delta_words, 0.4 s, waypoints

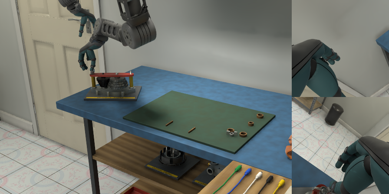R -289 552 1728, 0 100 0, -82 0 57, 29, tips 19 28 123, 24 72 125, 6 73 125, -10 41 66. L -323 461 2060, 0 100 1, -70 1 -72, 96, tips 15 12 123, 21 -106 124, 4 -106 125, -13 -107 122. Base. Camera 1473, -2 38 92, 100 5 0

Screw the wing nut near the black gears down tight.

R right 14 down 2 near 27 cw 3 open 6t492493500i500500500m500500500r500500500 L right 1 near 1 cw 1 B500500500
